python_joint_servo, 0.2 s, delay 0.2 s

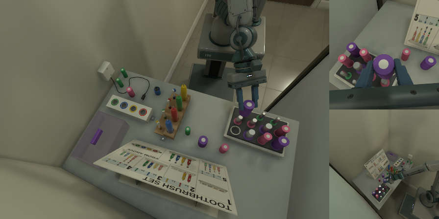R joints 52 15 65 127 -69 0 -128, 572 103 208, 68 30 -67, 39 -92 -2, 37. Torso joints 472. Camera 889 -54 775, -39 -20 -90, -24 96 -11
arm.servo_j([0.909, 0.260, 1.126, 2.216, -1.208, 0.003, -2.226])
arm.gripper.move(0.037)
torso.move(0.472)

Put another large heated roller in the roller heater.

arm.servo_j([0.288, 0.237, 0.597, 2.168, -1.112, -0.029, -2.225])
arm.gripper.move(0.027)
